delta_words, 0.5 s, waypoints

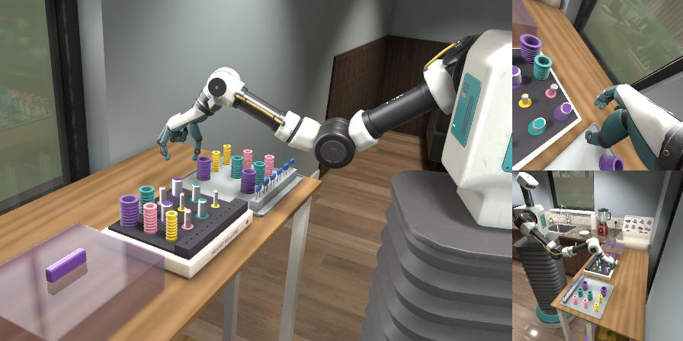R -162 469 1138, 0 100 0, -100 0 -2, 54, tips 15 12 124, 24 81 125, 6 81 126, -10 40 66, -22 39 59. Base. Camera 601, 3 40 92, 100 -7 0

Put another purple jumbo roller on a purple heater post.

R right 48 down 41 away 143 cw 5 close 1t500500500i500500500m500500500r500500500l500500500 B500500500
